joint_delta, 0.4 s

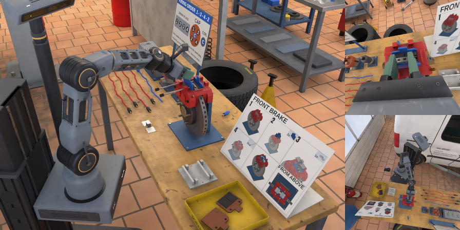R joints -53 5 103 -50 26 -119, 438 393 333, 73 41 -54, 48 -87 -1, 26. Torso joints 404. Base. Camera 477 -884 1034, -7 81 -58, 100 8 -1

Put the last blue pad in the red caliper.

R501512529424476580474 B500500500
